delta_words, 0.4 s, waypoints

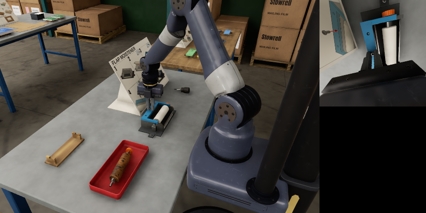R -37 616 952, 0 100 1, 96 0 -27, 10. Base. Camera 684, 1 54 84, 100 -1 0

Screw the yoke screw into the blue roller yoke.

R away 1 cw 49 close 10 B500500500
